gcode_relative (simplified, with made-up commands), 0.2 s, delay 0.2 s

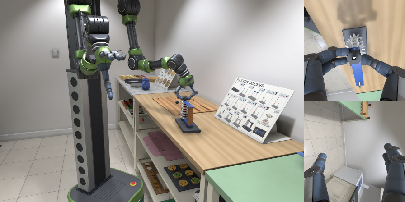R 533 -537 375, 74 -50 -45, 37 -25 89, 126, tips 0 -75 146, 12 74 147, -12 74 147. L 549 118 152, -2 -1 -100, 92 38 -2, 25, tips 0 22 130, 12 -18 131, -12 -21 131. Base. Camera 966 -1069 482, -46 85 -26, 88 48 1

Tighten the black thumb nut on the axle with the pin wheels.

T1 G91 G1 X0.0 Y-0.3 Z-0.1
T2 G91 G1 X0.4 Y-0.4 Z-0.1 A-0.1 B-0.1 C23.3 S28.7
